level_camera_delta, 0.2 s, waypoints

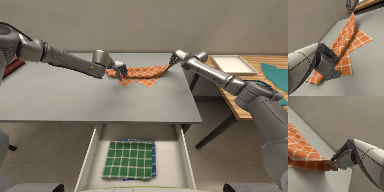R 217 466 755, -25 87 43, -44 -50 75, 0, tips 17 41 136, 27 55 136, 6 54 137, -11 51 131. L -154 496 615, 2 100 4, -49 5 -87, 33, tips 15 -26 134, 25 -75 135, 6 -75 136, -11 -76 132. Base. Head 0 49. Camera 1363, 0 75 66, 100 0 0

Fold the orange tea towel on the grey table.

R500500500t503523491i496488495m500493496r500500500 L518519495496502502501t500500501i500500500 B500500500 E500500
